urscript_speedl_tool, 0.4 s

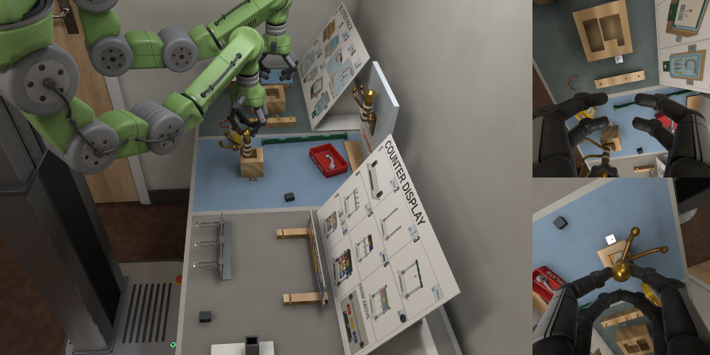R -48 743 984, 0 100 0, -95 0 30, 19, tips 18 -17 146, 18 18 146, -18 5 140, -18 -5 141. L 28 706 1196, 0 100 0, 99 0 -16, 32, tips 18 24 130, 18 -24 130, -18 -24 131, -18 24 130. Base. Camera 887, 0 69 73, 100 0 0

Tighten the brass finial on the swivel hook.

speedl(in_tool([0.015, -0.032, 0.000, 0.00, 0.00, 2.07]), a=5) # right
rq_move(245) # right
set_thumb([0.000, 0.000, 0.000]) # right
set_index([0.000, 0.000, 0.000]) # right
set_middle([0.000, 0.000, 0.000]) # right
set_ring([0.000, 0.000, 0.000]) # right
speedl(in_tool([0.000, 0.000, 0.000, 0.00, 0.00, 0.00]), a=5) # left
rq_move(190) # left
set_thumb([0.000, 0.000, 0.000]) # left
set_index([0.000, 0.000, 0.000]) # left
set_middle([0.000, 0.000, 0.000]) # left
set_ring([0.000, 0.000, 0.000]) # left
set_base([0.000, 0.000, 0.000])
